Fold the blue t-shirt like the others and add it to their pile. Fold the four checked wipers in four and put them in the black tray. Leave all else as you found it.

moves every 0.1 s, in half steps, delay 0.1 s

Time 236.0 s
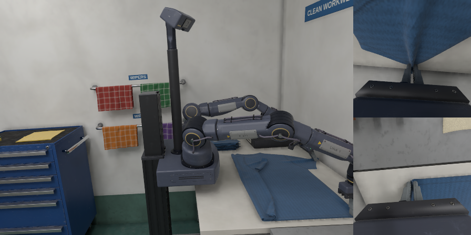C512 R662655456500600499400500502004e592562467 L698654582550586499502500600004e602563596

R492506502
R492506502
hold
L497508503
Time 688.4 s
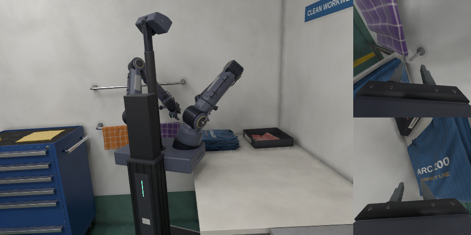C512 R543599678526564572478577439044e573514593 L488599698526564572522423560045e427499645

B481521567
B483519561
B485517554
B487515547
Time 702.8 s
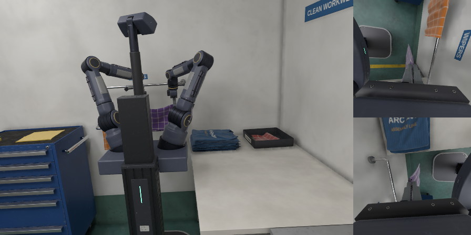C512 R492573662501598521499521402003e537498589 L434573664500598521502479598003e377494602

hold
hold
hold
hold
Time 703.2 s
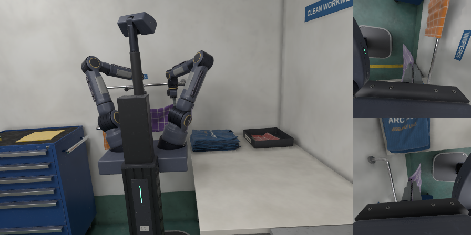C512 R492573662501598521499521402003e537498589 L434573664500598521502479598003e377494602

hold
hold
B500500498
B500500493
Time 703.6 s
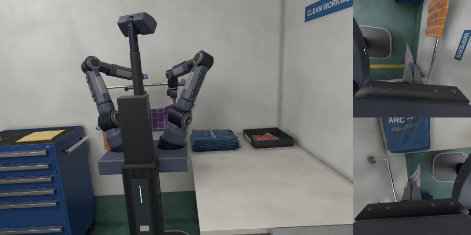C512 R492573662501598521499521402003e537498589 L434573664500598521502479598003e377494602

B501499486
B502499478
B502498471
B503498465
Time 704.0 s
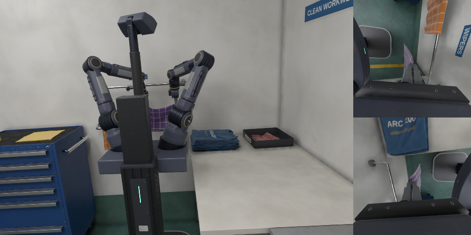C512 R496573661502598521495521402003e538498586 L438573665501598521506479598003e378494606

B503498459
B504497452
B504497447
B504496441
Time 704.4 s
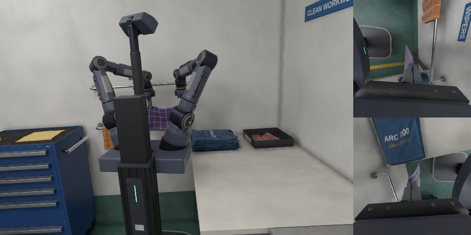C512 R510573655505598521481521404003e542498572 L453573667504598520519479596003e387494618

B504496436
B505496432
B505496429
B505495425
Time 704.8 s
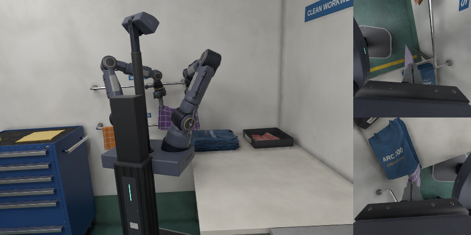C512 R528573643509598519463521410003e543498556 L475573666508598519538479590003e401494631

B506495420
B506495419
B506495417
B506495416
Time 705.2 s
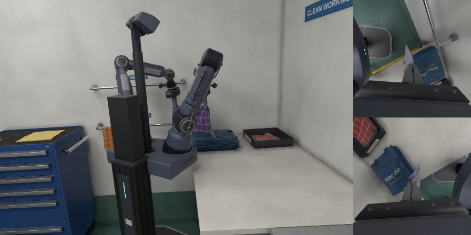C512 R545573627513598517445521419003e541498540 L497573660512598517556479580003e415494641

B506495414
B506495415
B506495414
L498498499 B506495416
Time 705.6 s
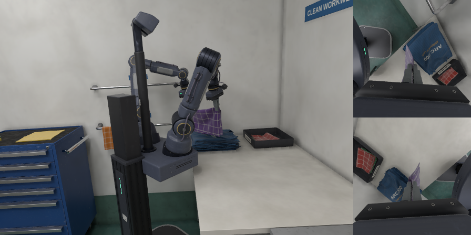C512 R559573603516598513426521436003e534498520 L521573647515598514574479564003e437494649

B506495418
B506495421
B505495423
B505495427
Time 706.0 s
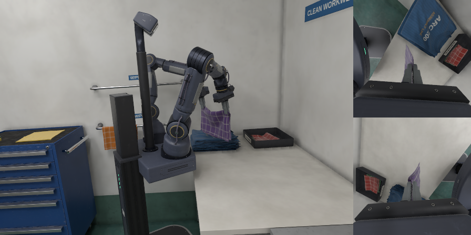C512 R568573574519598508412521459003e519498499 L544573627519598509589479541003e466494651

B505496432
B505496436
B504496439
B504497444
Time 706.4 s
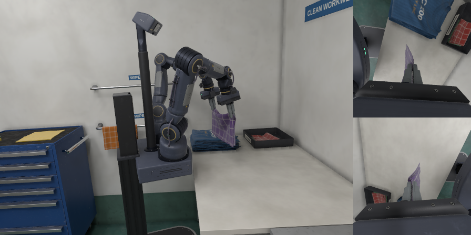C512 R569573552521598504405521477003e507498489 L556573609520598505595479522003e484494648

B503497450
B503497456
B503498464
B503499470
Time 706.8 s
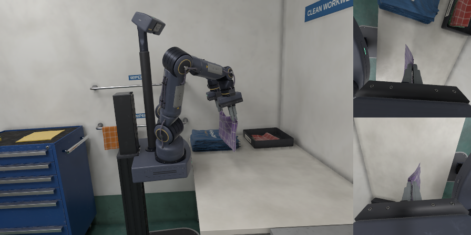C512 R567573536521598501403521491003e497498483 L562573594521598502597479508003e496494644

B502499477
B501499483
B500499491
hold
